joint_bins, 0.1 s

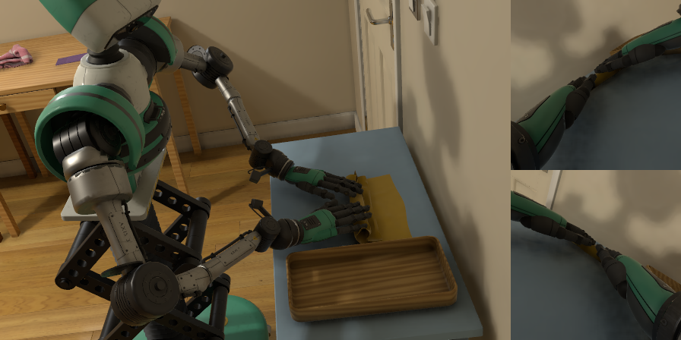R joints 28 46 -65 106 -20 -26 81, 463 -45 736, 31 36 -88, 84 32 43, 29, tips 55 104 74, 26 142 99, 4 154 102, -18 146 96, -41 123 85. L joints 46 50 -88 109 -30 -38 105, 454 56 734, 33 -32 -89, -88 24 -42, 30, tips 56 -104 74, 27 -144 97, 4 -153 102, -17 -147 95, -40 -121 88. Torso joints 249. Base. Camera 475 -1119 1673, -12 82 -55, 99 4 -16

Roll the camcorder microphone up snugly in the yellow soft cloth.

134 124 126 119 133 132 125 77 128 128 128 128 128 128 128 128 128 128 128 128 128 128 128 131 124 130 119 132 134 126 78 128 128 128 128 128 128 128 128 128 128 128 128 129 130 131 128 128 128 128
